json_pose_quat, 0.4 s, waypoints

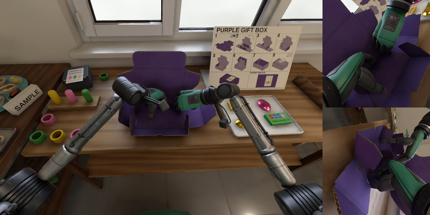R 553 -124 36, 56 7 -83, -11 99 1, 0, tips 16 42 123, 19 55 124, 5 51 125, -12 49 120, -28 51 109. L 517 -14 61, 2 -6 -100, -84 54 -5, 91, tips 15 6 124, 21 -100 125, 4 -100 125, -13 -100 122, -28 -100 105. Base. Head -3 40. Camera 153 -4 501, 66 -5 -75, -6 -100 1
{"right": {"position": [0.553, -0.124, 0.036], "rotation": [0.293, -0.050, 0.955, 0.019], "gripper": 0.000, "thumb": [0.016, 0.042, 0.123], "index": [0.019, 0.055, 0.124], "middle": [0.005, 0.051, 0.125], "ring": [-0.012, 0.049, 0.120], "little": [-0.028, 0.051, 0.109]}, "left": {"position": [0.517, -0.014, 0.061], "rotation": [0.005, 0.477, -0.878, 0.031], "gripper": 0.091, "thumb": [0.015, 0.006, 0.124], "index": [0.021, -0.100, 0.125], "middle": [0.004, -0.100, 0.125], "ring": [-0.013, -0.100, 0.122], "little": [-0.028, -0.100, 0.105]}, "base": [0.000, 0.000, 0.000], "head": [-0.060, 0.694]}

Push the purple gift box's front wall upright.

{"right": {"position": [0.554, -0.125, 0.030], "rotation": [0.288, -0.050, 0.956, 0.018], "thumb": [0.021, 0.074, 0.105], "index": [0.020, 0.036, 0.115], "middle": [0.005, 0.037, 0.116], "ring": [-0.012, 0.046, 0.119]}, "left": {"position": [0.470, -0.035, 0.100], "rotation": [-0.037, 0.565, -0.817, 0.111], "gripper": 0.092, "thumb": [0.015, 0.007, 0.124], "middle": [0.004, -0.101, 0.125]}}
